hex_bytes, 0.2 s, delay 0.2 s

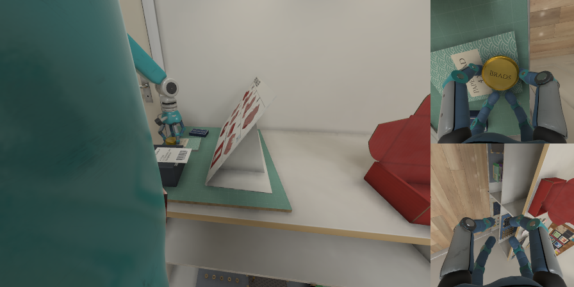R 423 138 -170, 35 80 48, 68 -57 46, 38, tips 0 -26 123, 26 0 123, 0 26 123, -26 0 123. L -184 300 575, 0 100 -1, -87 -1 -50, 42, tips 0 39 123, 46 0 123, 0 -16 117, -16 0 117. Base. Head 60 30. Camera 1134, 0 50 87, 100 0 0

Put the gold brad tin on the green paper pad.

800800800800800800B23800800800800800800800800800800800800800800800800800800A64800800800800800800800800800800800800800800800800800
